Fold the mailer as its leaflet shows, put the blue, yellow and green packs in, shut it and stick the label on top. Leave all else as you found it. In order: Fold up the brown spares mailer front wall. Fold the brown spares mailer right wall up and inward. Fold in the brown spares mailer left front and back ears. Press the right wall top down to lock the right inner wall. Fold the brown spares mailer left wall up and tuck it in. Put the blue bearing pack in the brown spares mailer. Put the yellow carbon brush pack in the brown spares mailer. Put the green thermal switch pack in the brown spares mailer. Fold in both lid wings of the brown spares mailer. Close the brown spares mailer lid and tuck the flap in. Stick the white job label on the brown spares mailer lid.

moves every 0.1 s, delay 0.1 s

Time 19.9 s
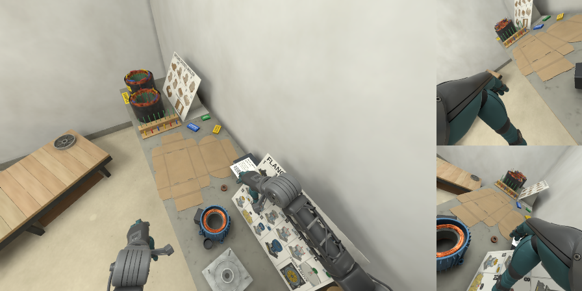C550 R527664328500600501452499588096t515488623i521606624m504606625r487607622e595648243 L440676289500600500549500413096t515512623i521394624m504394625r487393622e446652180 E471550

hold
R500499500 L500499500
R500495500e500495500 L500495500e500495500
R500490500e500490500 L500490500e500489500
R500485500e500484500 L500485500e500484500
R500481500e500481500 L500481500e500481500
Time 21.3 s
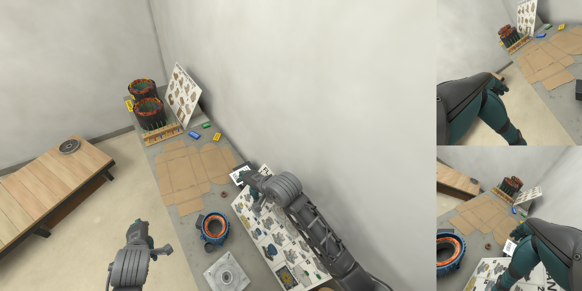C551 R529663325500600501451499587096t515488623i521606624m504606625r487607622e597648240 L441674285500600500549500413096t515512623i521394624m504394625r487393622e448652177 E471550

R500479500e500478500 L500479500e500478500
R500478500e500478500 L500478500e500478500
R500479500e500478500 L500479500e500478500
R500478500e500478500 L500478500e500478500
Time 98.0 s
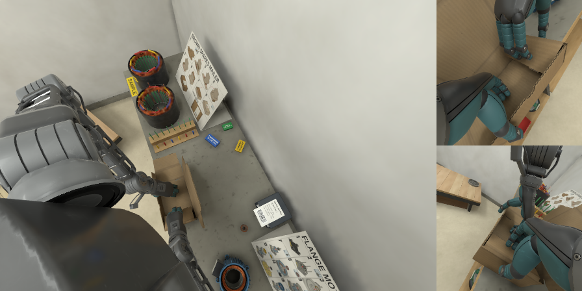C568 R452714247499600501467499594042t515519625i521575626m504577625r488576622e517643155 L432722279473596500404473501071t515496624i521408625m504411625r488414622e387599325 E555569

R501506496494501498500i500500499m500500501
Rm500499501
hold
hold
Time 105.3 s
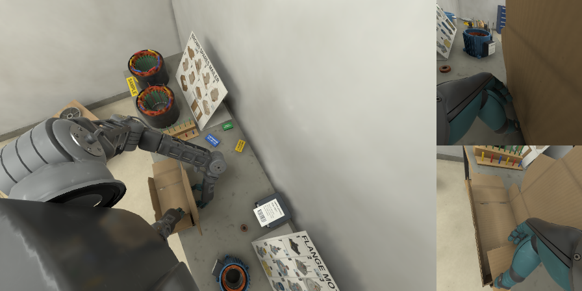C568 R445710245484594470546534582083t515498625i522595626m504597625r488597622e485641160 L468716274433573492470482594042t515481624i521425626m504425625r488424622e423631315 E555569

R494501501506517497500
R495502501510516496500 L500499500
R495504499512513494500r499499500 L501498500
R496505499513510493500 L502497500
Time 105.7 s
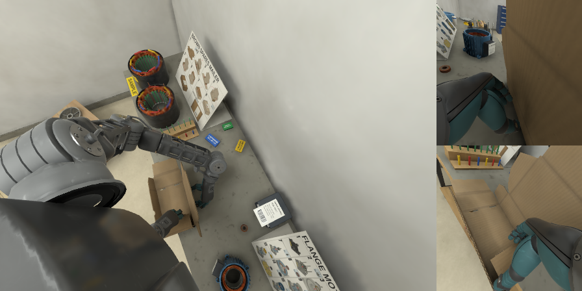C568 R442711247483597485566523572087t515496624i522598626m504598625r488600621e480640159 L468715274433573492470482594042t515481624i521425626m504425625r488424622e422630315 E555569

R496506499514507491500r499498500 L501496500
R498506499512505491500r500498500 L500497500
R502505500508502493500 L498498499
R507504503505500496500t501506501i499499500m500499500 L497499499
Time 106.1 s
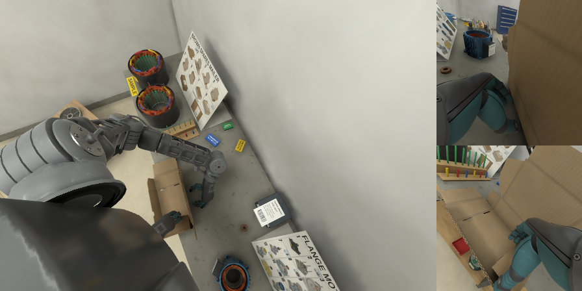C568 R441712247494600503574503567089t514494624i522598626m504598625r487597621e478639157 L468714274433573492470482594042t515481624i521425626m504425625r488424622e422630315 E555569

R510503504502500498500t501511502i499497501m500497500 L496500498
R509502503t500511502i500496501 L495500497
R507501503t500508501r500495500 L494500497
R506500503t500504500i500499500
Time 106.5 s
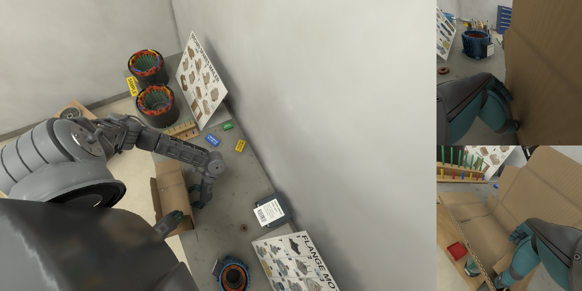C568 R444713248496600506574499568080t515500625i521594627m504595625r487598621e480639158 L466714273433574492470483594041t515481624i521425626m504425625r488424622e421630316 E555569

R504500502
Rt500502500i500502499m500501500 Li501499500
Rt500502500
Rt500501500i500502499
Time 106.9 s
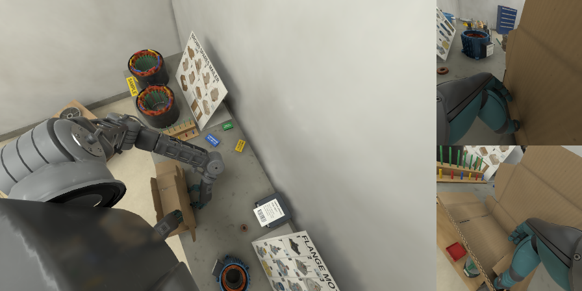C568 R445713249496600506574499568082t515498625i521595626m504596625r488594621e480640158 L466714273433574492470482594041t515481624i521425625m504425625r488424622e420630316 E555569

Rt500501500i500502500m500501500
Rt500501500 Li501499500
Rt500501500i500501500 L501500500
L505500501
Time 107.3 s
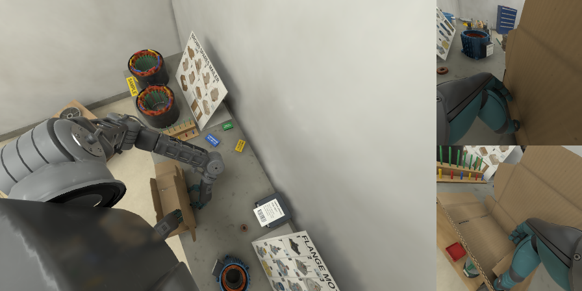C568 R445713249497600506574499568085t515497624i521597626m504597625r488593621e480640158 L466714273433574492470482594042t515481624i521425625m504425625r488424622e420630316 E555569

R500499500498500502500 L511500499
R501498501495500505500t500501501 L518500494
R502496502492501508500i500501500 L518500488i499500500
R501495502491501510500i500499500r500503500 L514500485
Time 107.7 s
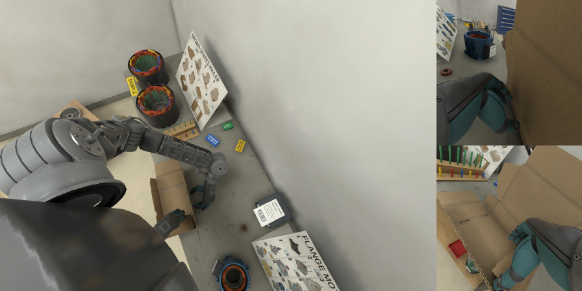C568 R446713249492600501574505567085t515497625i521597626m504597625r488593621e480639158 L471714272433573492470483594042t515481624i522424625m504425625r488424622e423631314 E555569

R499495501492502509500t500499500i500499500m500501500r500504500e499500502 L507500488
R497496500494502507500i500501500m500502500r500504500 L503500494
R496497500496503505500t500494499i500506500m500506500r500507500
R495498499497503503500t500495499m500502500r500503500
